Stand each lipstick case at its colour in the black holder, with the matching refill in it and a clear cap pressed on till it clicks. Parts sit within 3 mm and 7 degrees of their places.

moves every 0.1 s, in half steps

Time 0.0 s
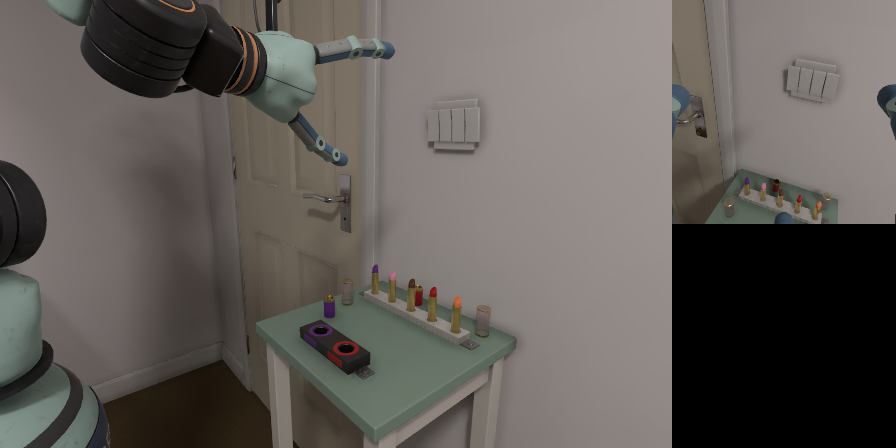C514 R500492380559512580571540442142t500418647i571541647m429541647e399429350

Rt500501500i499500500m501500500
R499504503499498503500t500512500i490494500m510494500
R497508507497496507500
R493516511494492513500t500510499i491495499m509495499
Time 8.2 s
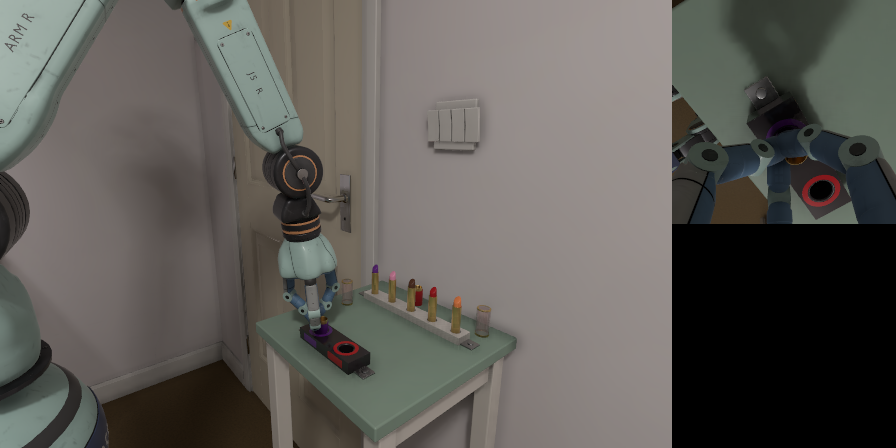C514 R489578392510599510593494464002t500495643i508497639m487501644e446442363

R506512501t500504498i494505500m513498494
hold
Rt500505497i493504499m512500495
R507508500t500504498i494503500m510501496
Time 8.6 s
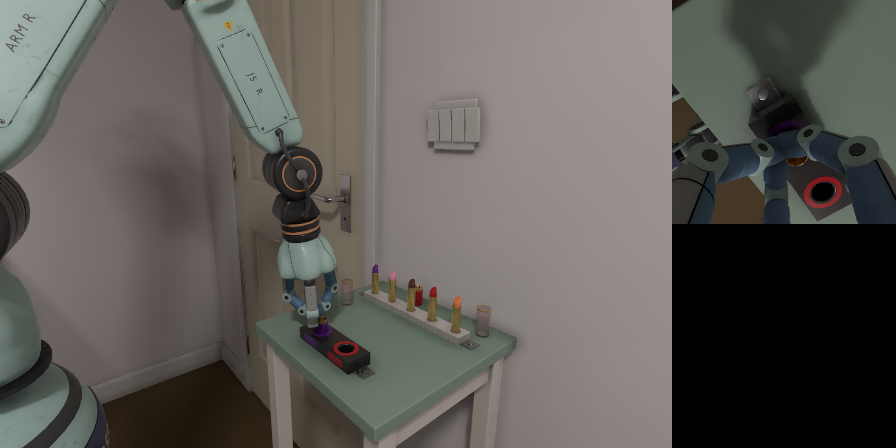C514 R489578392510599510593494464000t500495643i508497639m490498641e446442363

R504500500t500498500i500506502m503505499
R500488500t500485503i510512506m492511504
R498478501t500477504i518516507m485515505
R498470501t500480503i518514506m484513505
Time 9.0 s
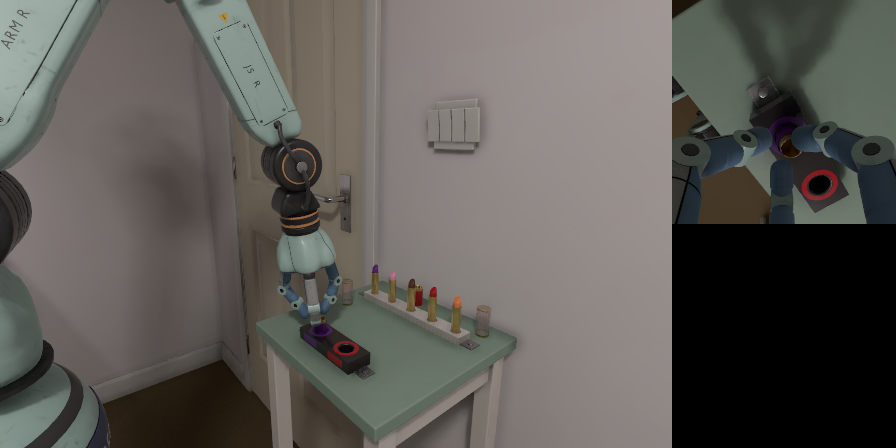C514 R489575392510599510593494464028t500477646i519509645m481510645e444441362

R499472498i511510502m489508502
R500476500i504505501m496504501
R500486500
hold
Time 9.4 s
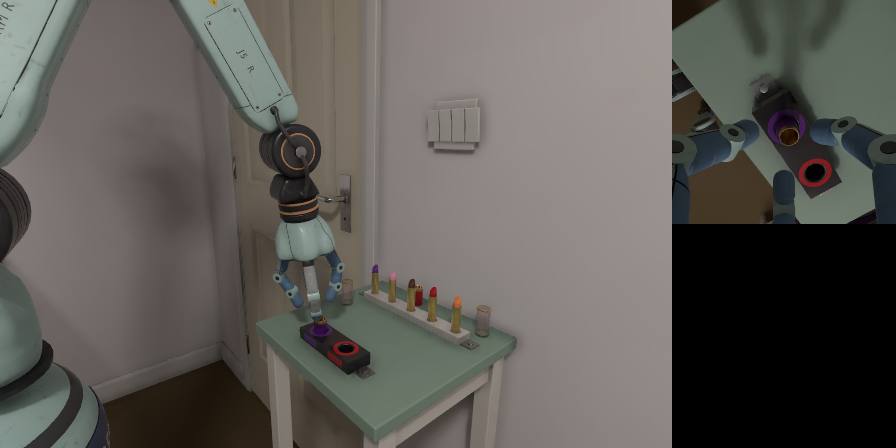C514 R489571392510599510593494464044t500470646i526516647m474515647e440438360

hold
R500500500
R500498500i499499500
R504486502500496500500
R509474506499492498500
R526462519500484496500
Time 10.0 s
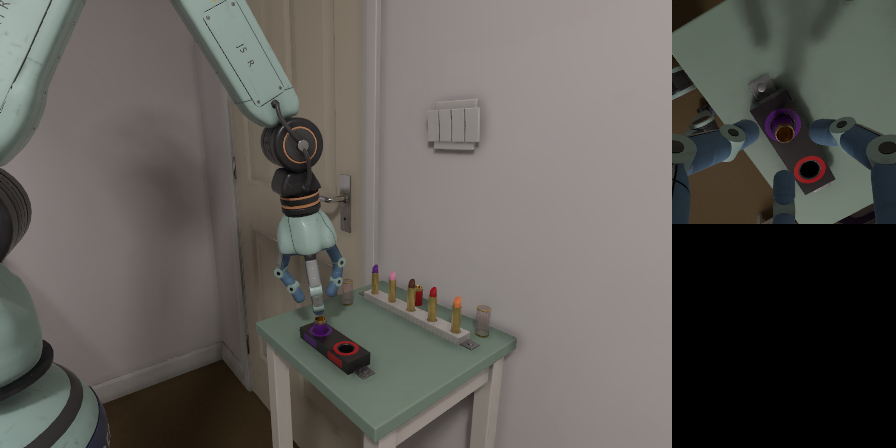C514 R490568393510599510594493466044t500470646i526515647m474515647e438437359

R549456533500474493500
R569462546499462491500
R581476553498454489500
R587488559497450488500
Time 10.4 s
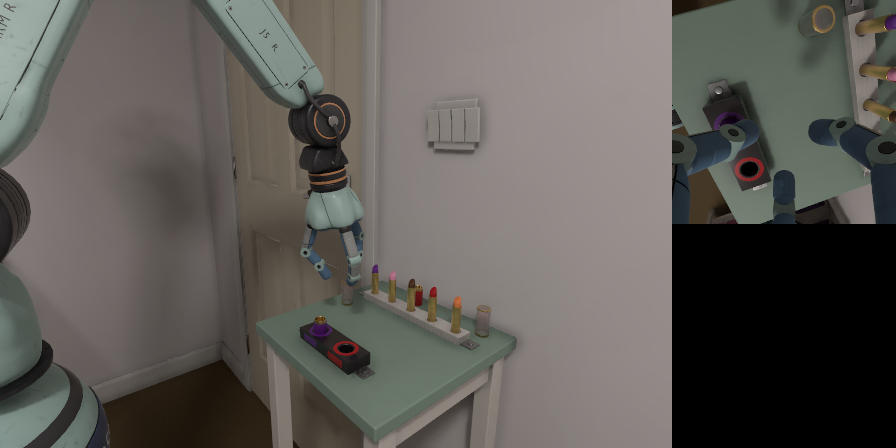C514 R503560402513598512599487492044t500470646i526515647m474515647e442439361

R588494561496448486500
R587498559495446484500
R585504557497448483500
R585512557497450483500
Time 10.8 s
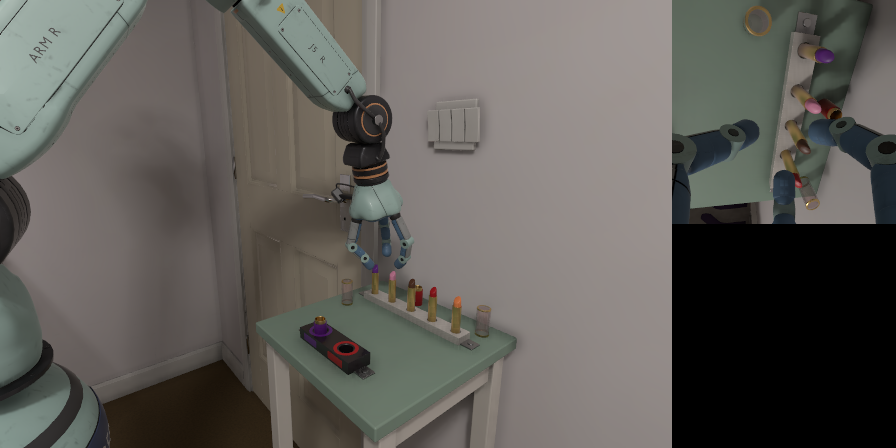C514 R523560415518597515592478532044t500470646i526515647m474515647e453448368

R583522554495454484500
R569538546496462486500
R554552537497472488500
R529548520497484492500
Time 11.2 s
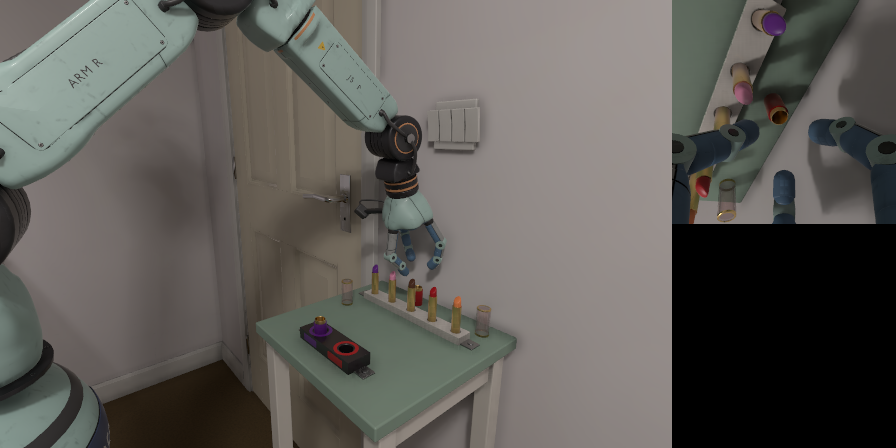C514 R538567425522596518577472558044t500470646i526515647m474515647e463459375

R509536506500492496500
R500518500
hold
hold
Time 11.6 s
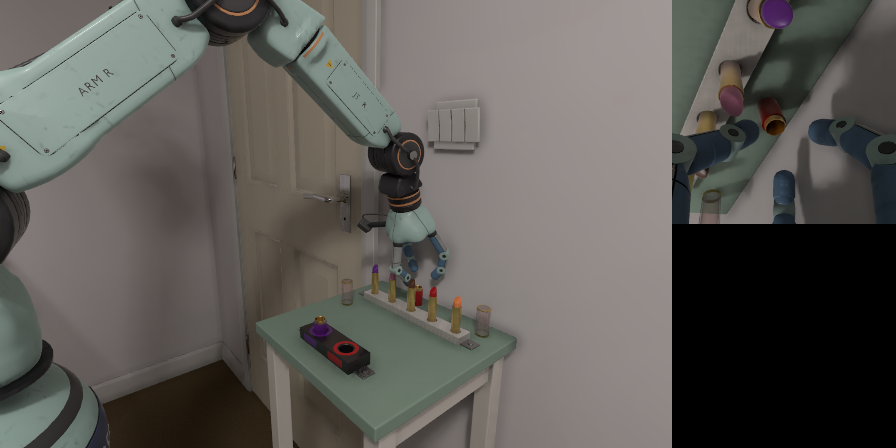C514 R539572426523596518574470560044t500470646i526515647m474515647e465462377

hold
R497516499t500505500i495497500m505497500
R496532498501498502500
R497538499t500505500i495497499m505497499
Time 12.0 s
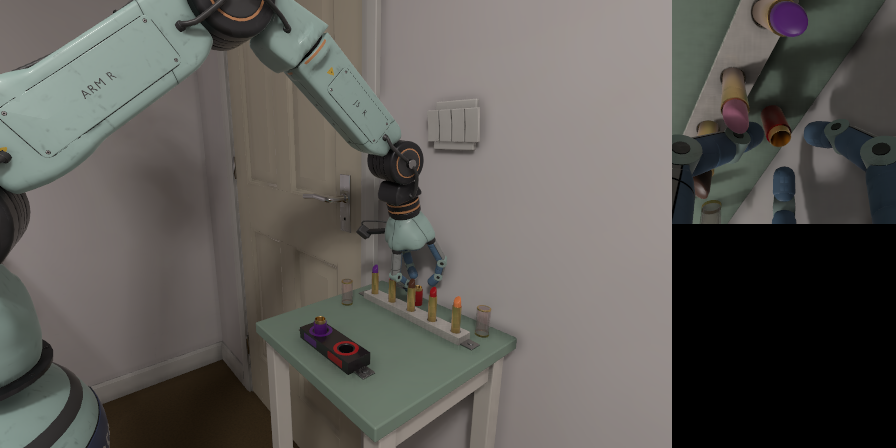C514 R539576426522596519574471561035t500475646i522512647m478513647e466464377

R500536500500498500500t500505500i495497499m505497499
R497524499t500505500i495497500m505497500
Rt500505500
R500500500t500505500i496498500m504498500
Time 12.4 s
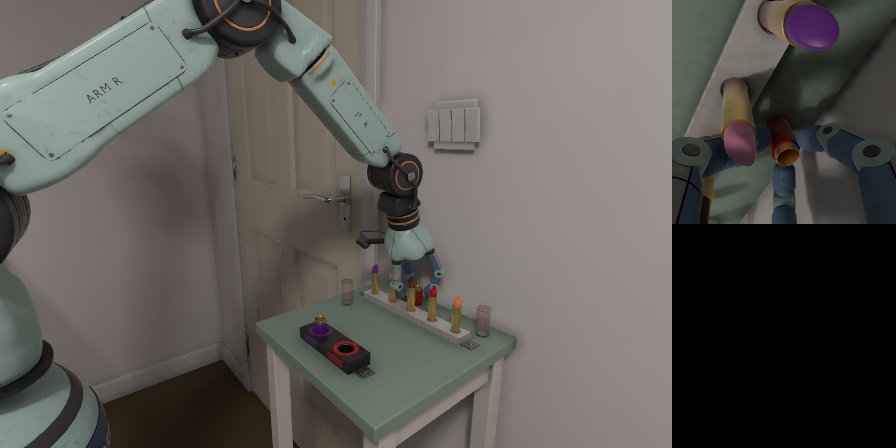C514 R538580426522596519573471561023t500481646i517510647m483510647e468466378

Rt500505500i495497500m505497500
Rt500505500
R500498500t500502499i496498498m503498498
R500488500t500507496i490494494m510494494
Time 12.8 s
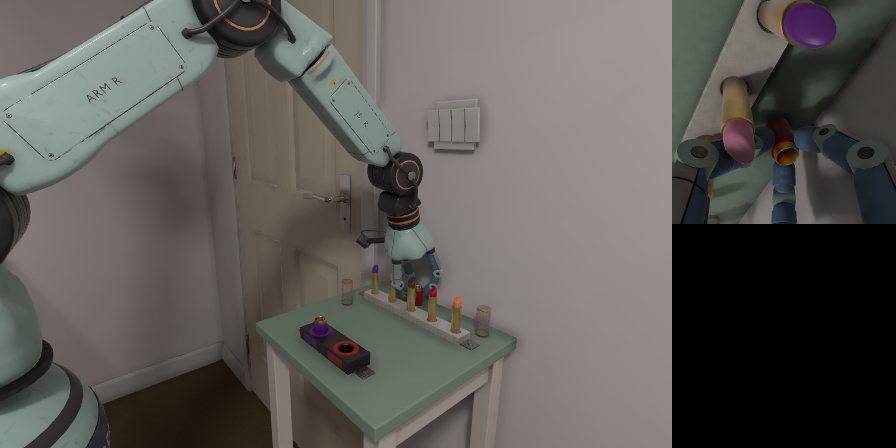C514 R538580426522596519573471561019t500483647i515509647m484509647e468466378

R500470500t500511493i485491490m515491490
R498442497t500513494i484491491m516492491
R494418490498500501500t500512494i485491491
R479412471498500504500
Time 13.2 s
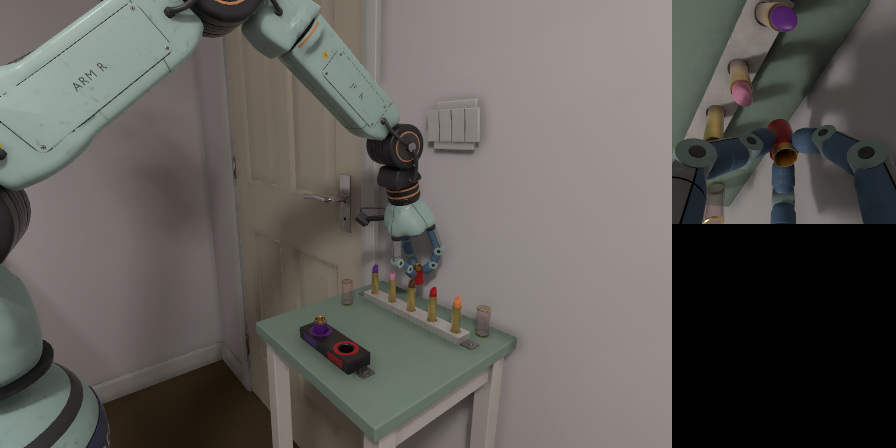C514 R537566425522596519573471561016t500484646i514508646m485508646e464460375

R463422452496500505500
R449440433496500505500
R441460421496500505500
R438478416496500505500
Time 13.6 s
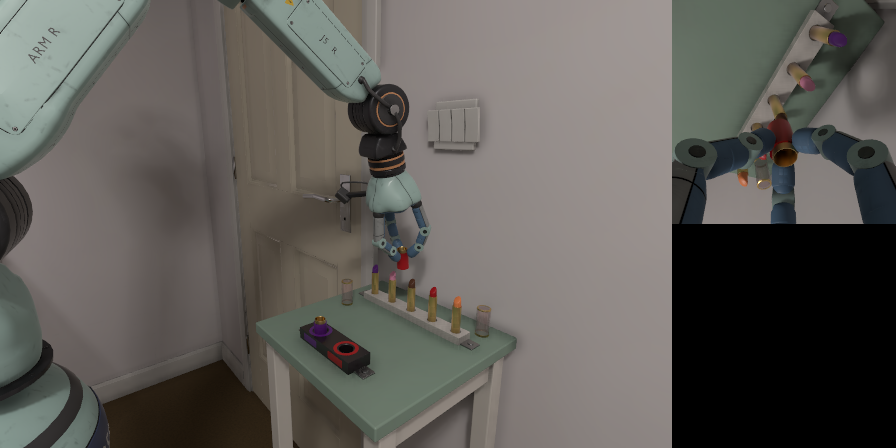C514 R526555409519597516574475562016t500484646i514508646m485508646e453447366

R435490415496500505500
R434502414494500506500
R434510414494500506500
R437524414494500506500
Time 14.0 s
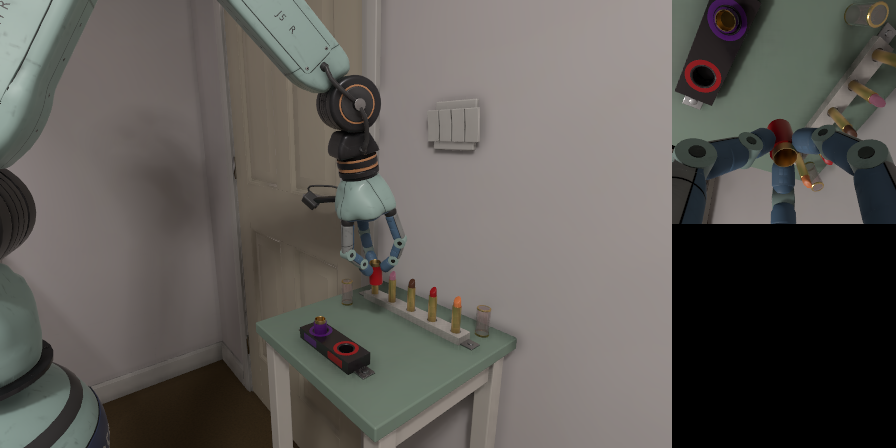C514 R512556391516598514575479563016t500484646i514508646m485508646e443439358

R440538419494500506500
R454558437496500505500
R469568458498500504500
R483558477
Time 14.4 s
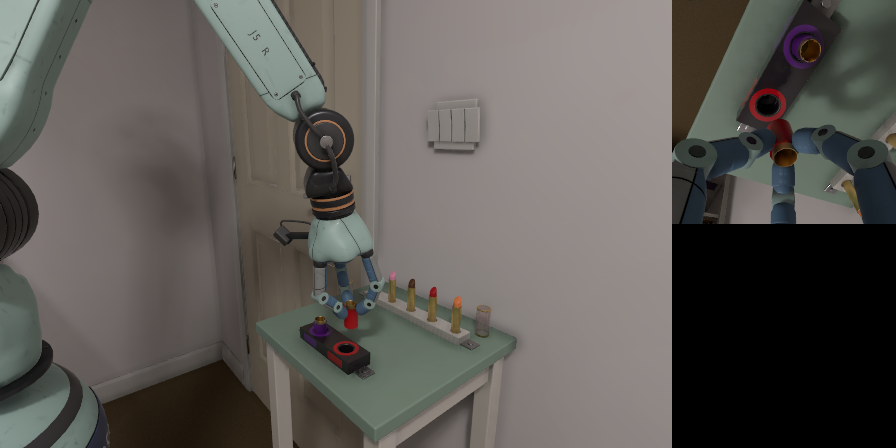C514 R503568379513598512575482563016t500484646i514508646m485508646e443438355

R492538491498500501500
R496518498
R500506500
hold
hold
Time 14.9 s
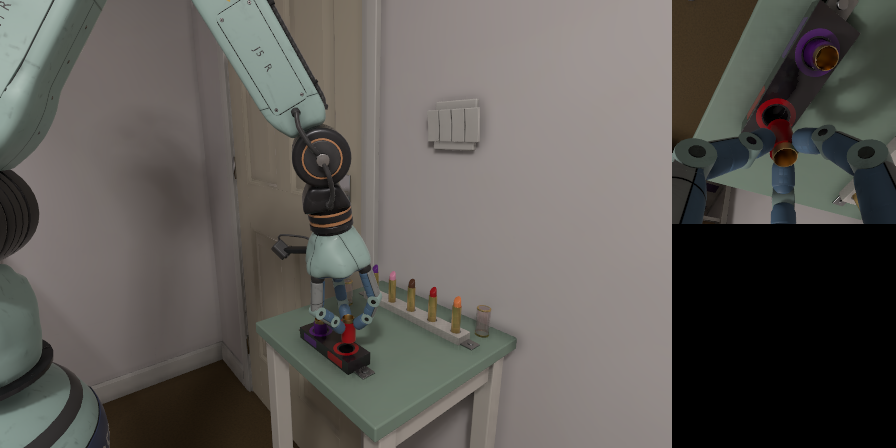C514 R502572378513599511575483563016t500484646i514508646m485508646e446440356

R496506500
R491512501499500503500
R494518501
R498520501
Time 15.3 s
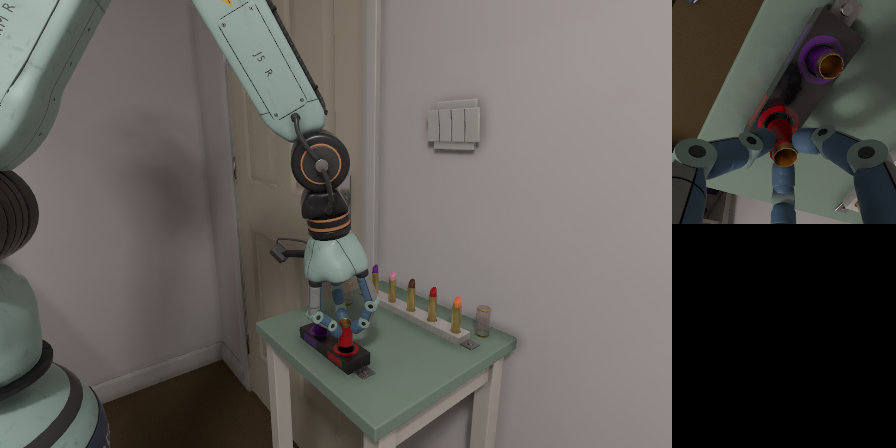C514 R501574378512599511576484563016t500484646i514508646m485508646e447441357

R500522500
R500522500
R500518500
R500512500i486491492m515494493
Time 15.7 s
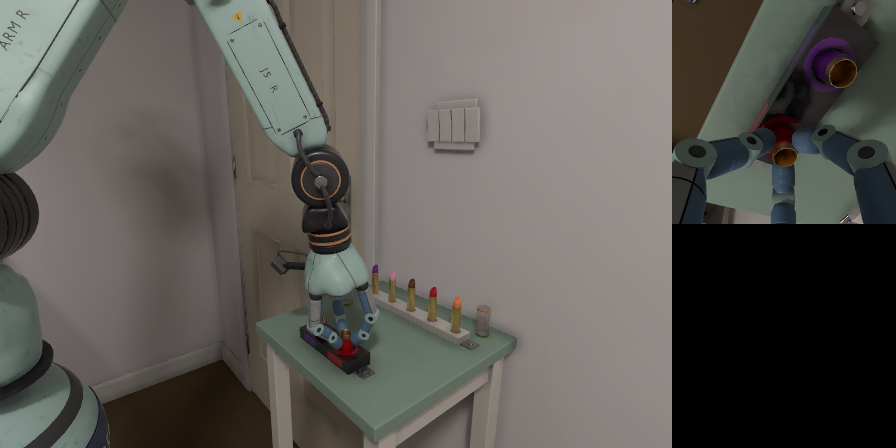C514 R501579378512599511576484563016t500484646i514508646m485508646e451443358

R500506500
hold
hold
hold
Rt500506497i493495496m508496496
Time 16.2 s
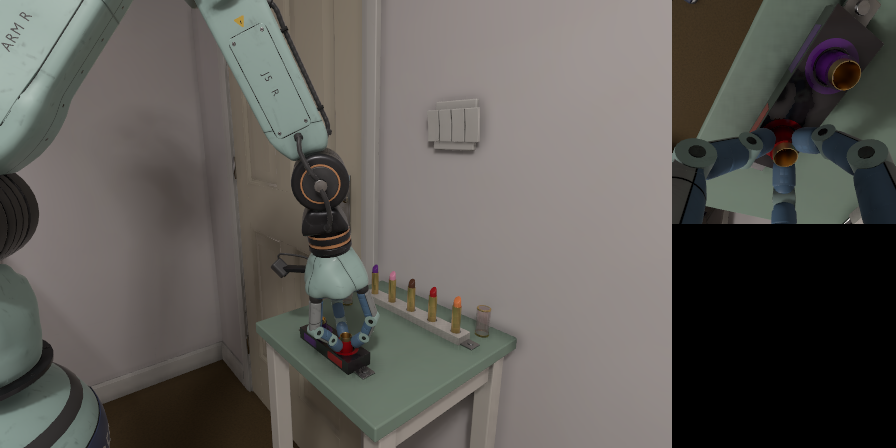C514 R501579378512599511576484563016t500484646i514508646m486508646e451444358

R500498500t500499500i499500500m501500500
Rt500498500i502501500m498501500
R500496500t500496500i503502500m496502500
R500486500t500490500i509506500m491505500
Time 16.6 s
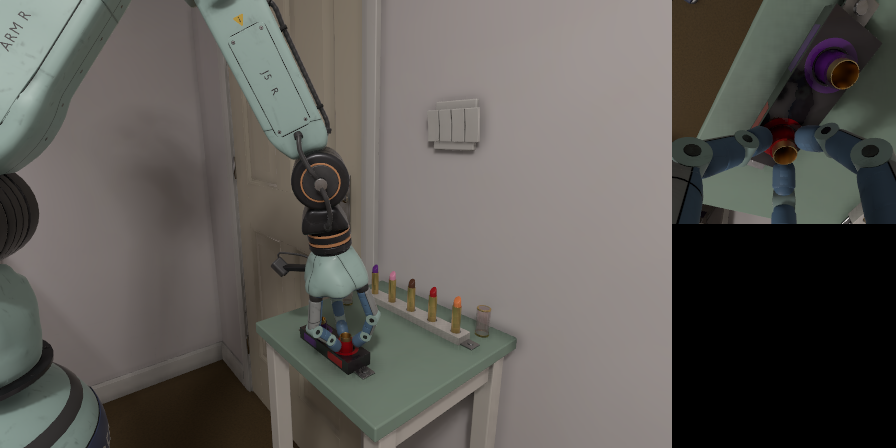C514 R501579379512599511576484563023t500480646i517509646m483510646e451443358

R500470500502502499500t500489500i510506500m490506500
R504450502503510498500m493504500
R514438510504522500500
R540446527509540499500
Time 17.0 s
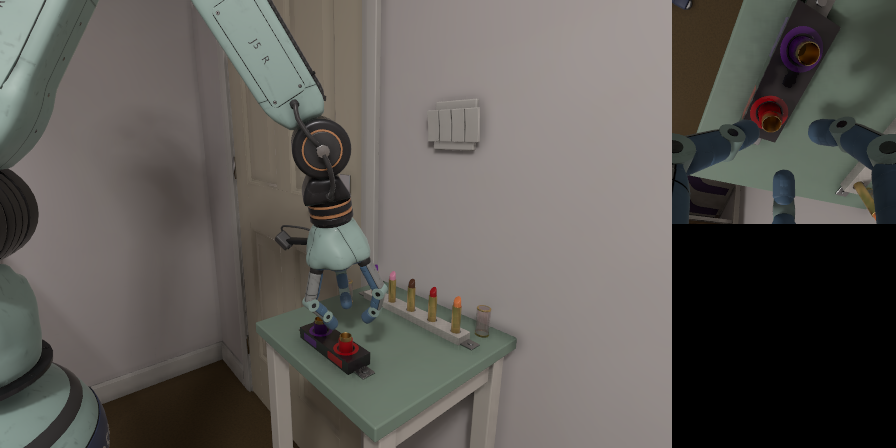C514 R504568380514598512583481553043t500470646i526515646m475515646e444439356

R569462542515554498500
R580478549521560499500
R580490549523564500500
R577498548523564500500
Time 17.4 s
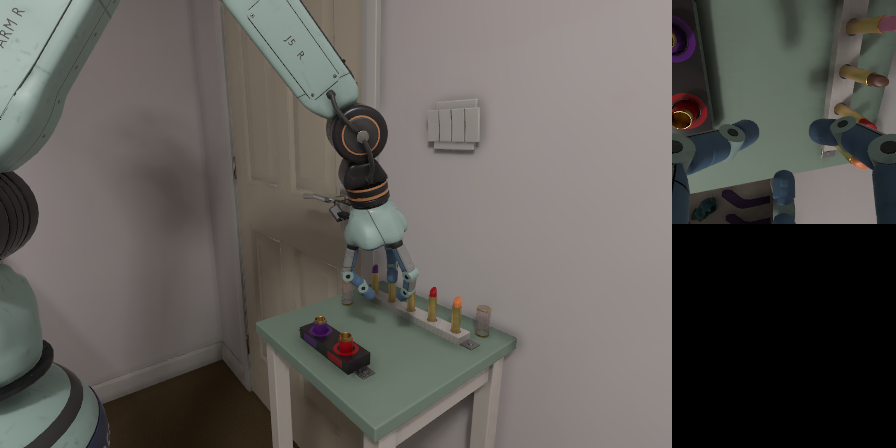C514 R521563391521596518597477508043t500470646i526515646m474515646e448442358

R577500548523562500500
R578500550523558502500
R575502548520548502500
R556502536514532500500
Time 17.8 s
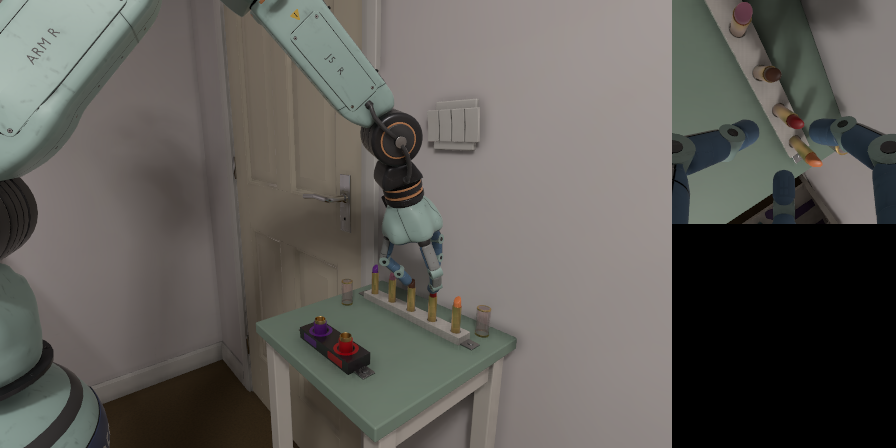C514 R537564401528594522592480467044t500470646i526515646m474515646e457449362

R535500523509518499500
R518500510506508499500
hold
R500500500
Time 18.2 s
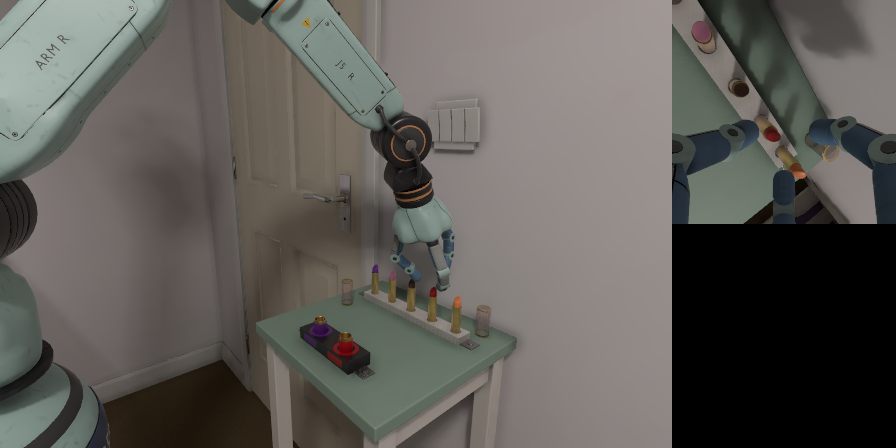C514 R540564403529593524590482461044t500470646i526515646m474515646e460451363

hold
R500502500t500505500i495498500m504498500
R498516501t500511500i490494500m510495500
R497530499t500511500i490494500m510495500
R497542499t500511500i490494500m510494500
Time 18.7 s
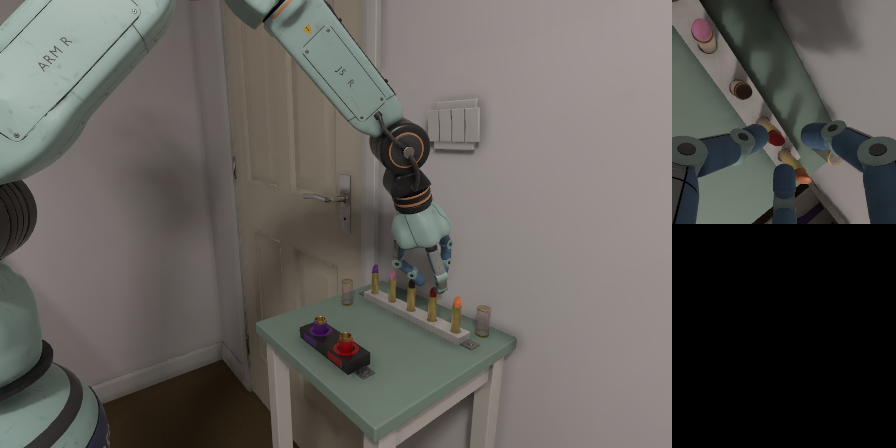C514 R540567403529593524590481461026t500480646i519511647m482511646e461452364

R500546500t500501500i498499499m501499499
R498540501t500505498i492496496m507495496
R500526500499500498500t500504500i496498500m504498500
Rt500503501i498499502m501499502
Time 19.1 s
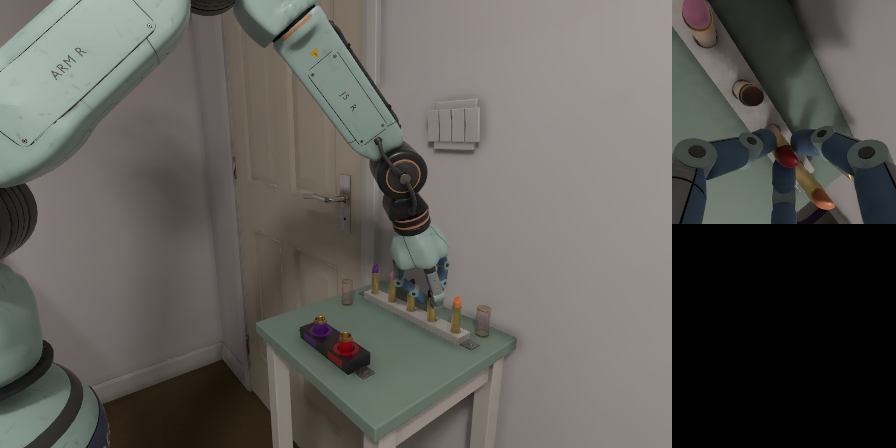C514 R540575403529593523590481461013t500485646i512507645m488507645e465456366

R500504500t500501500i498499499m501500500
Rt500506496i490494493m509495494
Rt500511493i483490488m516491489
hold
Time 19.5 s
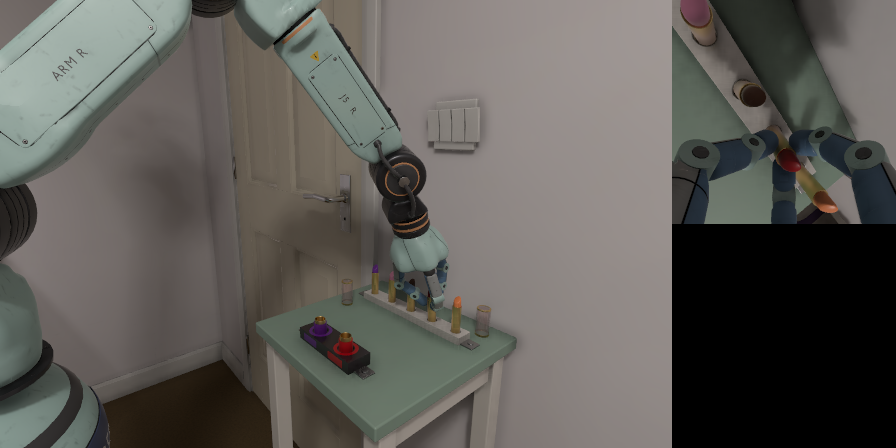C514 R540575403530593523590481462010t500487645i511506645m488507645e465456366

Ri485492491m514492491
hold
R500496500
R500488500
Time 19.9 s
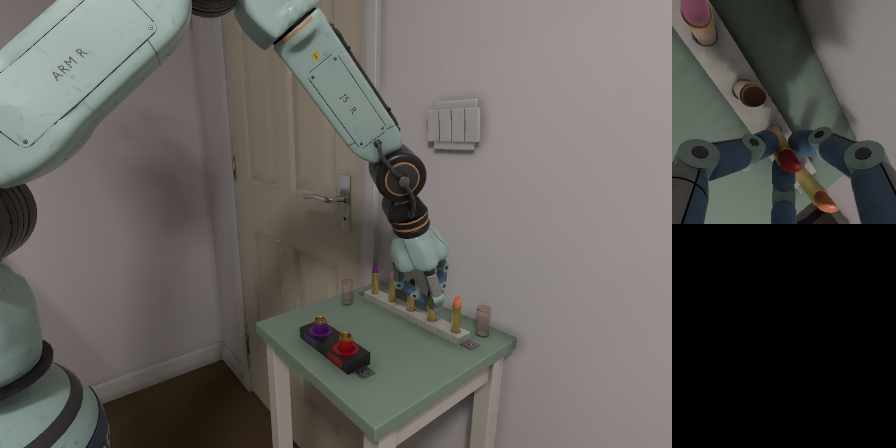C514 R540575403530593523590481462010t500487645i511506645m489506645e465456366

R500476500
R495460496498500501500
R484450489
R458454474498500504500
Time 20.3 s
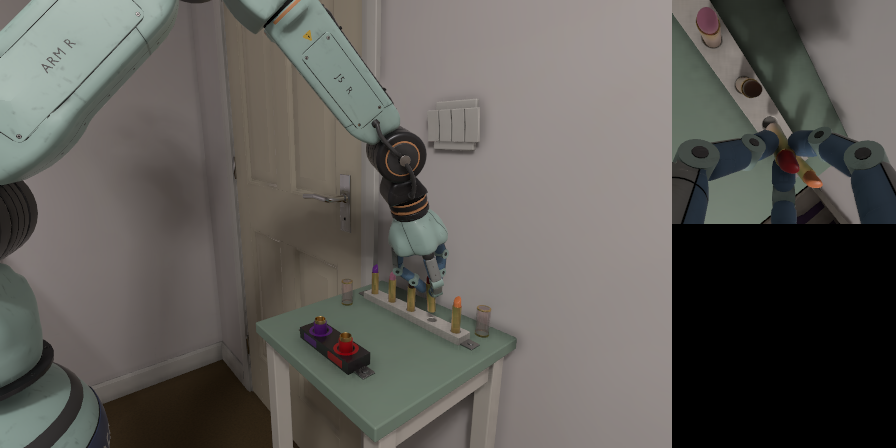C514 R538567402529593523590481462010t500487645i511506645m489506645e460451364

R433468457497500507500
R419478447495500508500
R417490446495500508500
R415496447493500507500
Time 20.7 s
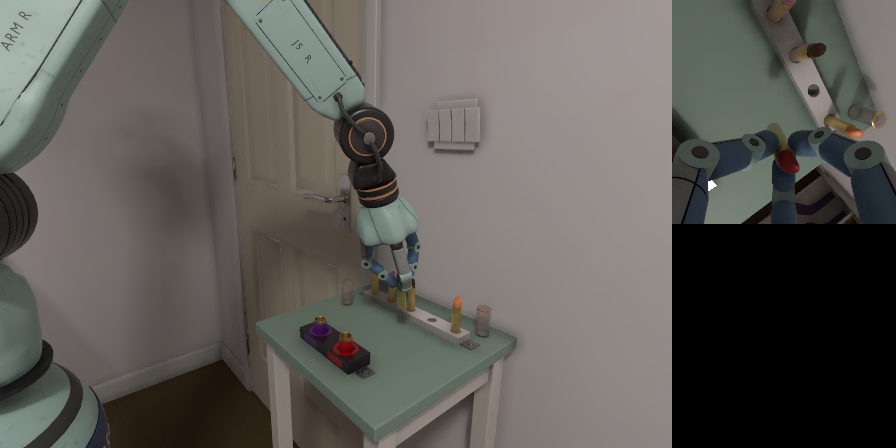C514 R522562392525595520591484462010t500487645i511506645m489506645e449442358

R418500448493500507500
R420500448495500508500
R431500454497500507500
R452500469
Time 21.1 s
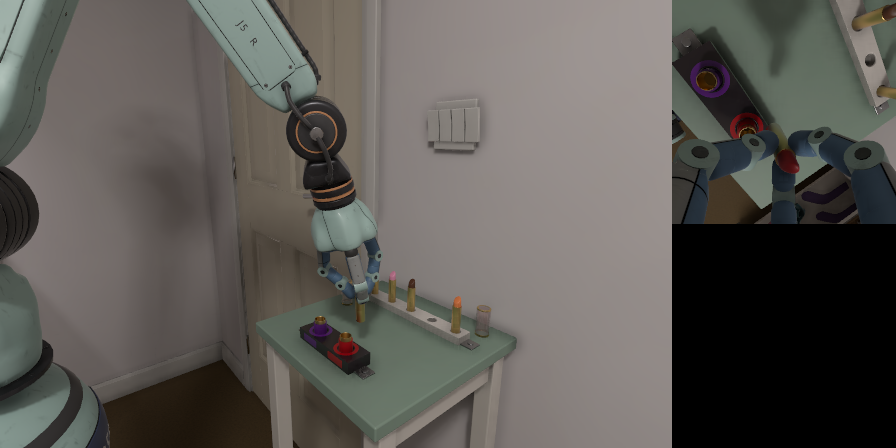C514 R505562381521596517592486463010t500487645i511506645m488506645e438436353

R469502481497500502500
R485502491
hold
hold
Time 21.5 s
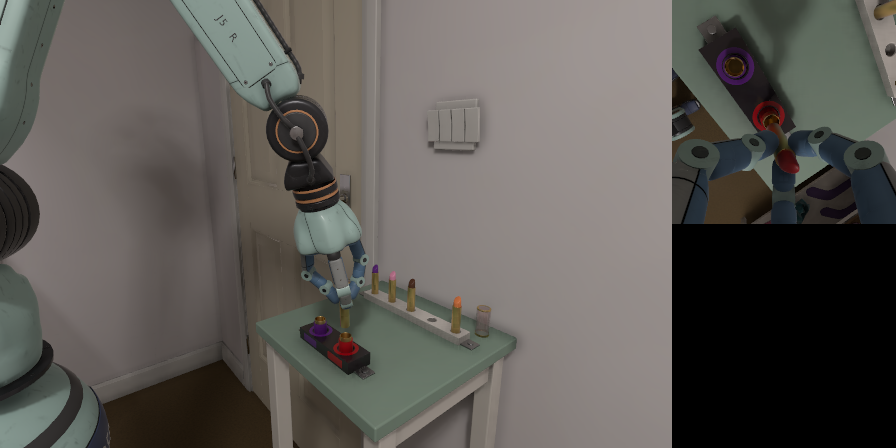C514 R501562378521597516592486463010t500487645i511506645m489506645e436435352

hold
R503508501501500502500
R504518502502500503500
R504522502
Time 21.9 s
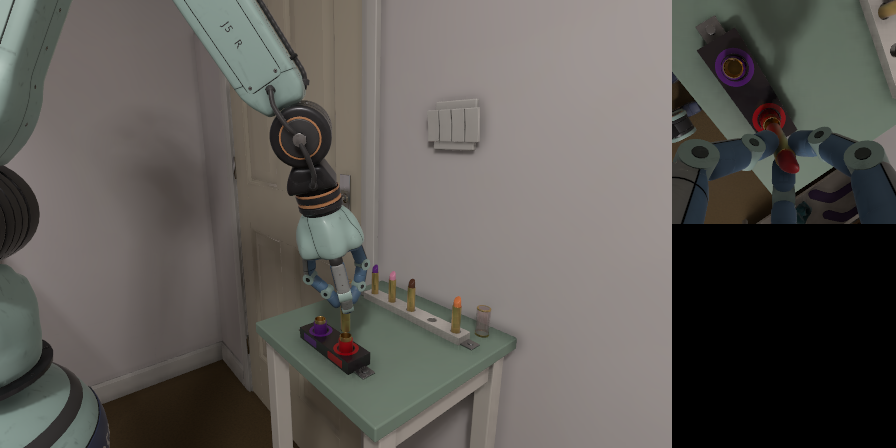C514 R501565378519597517592488463010t500487645i511506645m489506645e438436353

R501524502
R498528501
R500532500502500499500
R500532500
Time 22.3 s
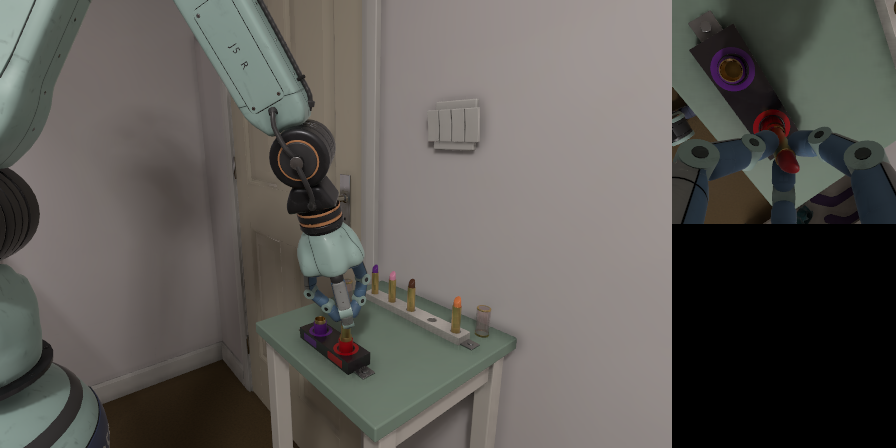C514 R502571379519597517592488463010t500487645i511506645m489506645e443438354

R499528498
R499520498
R500514500
R500508500i485493491m515493491
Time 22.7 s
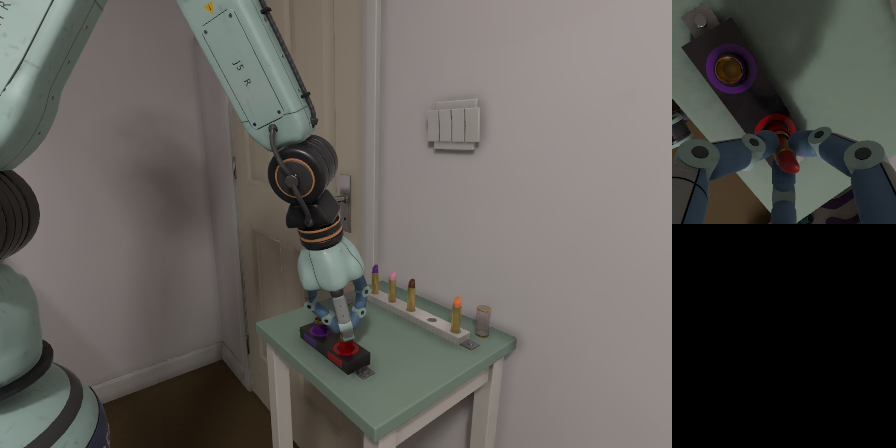C514 R502575379519597517592488463010t500487645i511506645m489506644e446440355

R500502500
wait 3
R500500500t500505498i492496496m508496496
Rt500500501i499500500m501500500
R500498500t500498500i502501500m498501500
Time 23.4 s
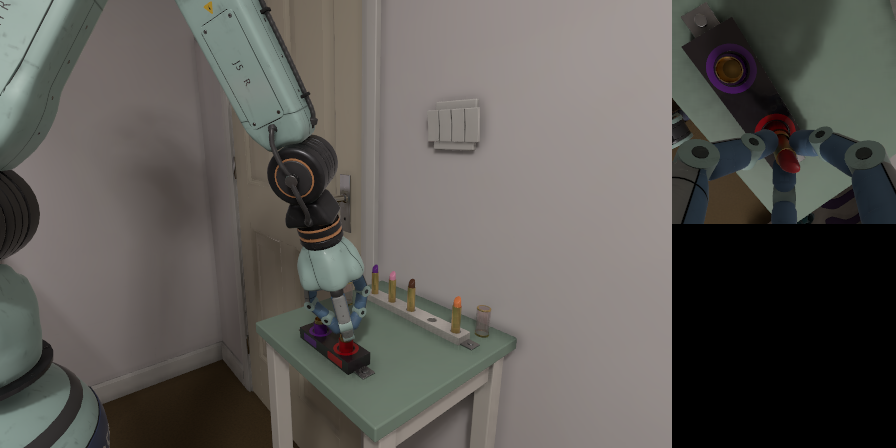C514 R501575379519597517592488463012t500486646i512507645m488507645e446440355

R500496500t500496500i503502500m497502500
R500486500t500489500i510506500m490505500
R501472502t500486501i513507501m488507501
R500448500i510506501
